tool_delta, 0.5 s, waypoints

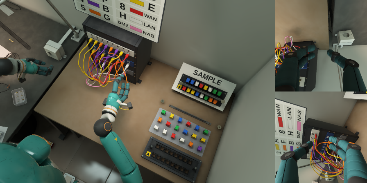R -33 887 473, 31 14 94, 24 95 -22, 42, tips 0 -30 145, 12 29 146, -12 29 146. L -421 974 599, 39 77 50, -78 -1 62, 31, tips 0 25 145, 12 -23 147, -12 -24 147. Base. Camera 1171, 3 90 43, 100 -3 0

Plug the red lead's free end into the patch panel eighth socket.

R524533443494495570501t500500500i500500500m500500500 L500500500500500500501t500500500i500500500m500500500 B500500500
